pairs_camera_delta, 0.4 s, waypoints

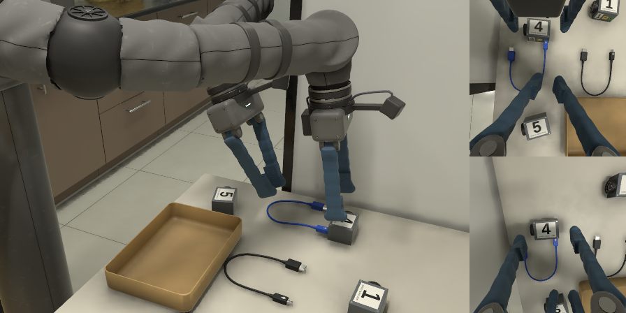R 173 67 763, 17 91 37, -35 41 -84, 78. L 60 47 787, 41 89 18, -50 39 -77, 19. Camera 476, -1 -89 -45

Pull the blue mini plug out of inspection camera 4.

R: position x=+13 y=+44 z=+25 rotation rx=+0.6 ry=+5.0 rz=+0.6 | L: position x=+2 y=+6 z=-1 rotation rx=-0.3 ry=+0.4 rz=-0.3
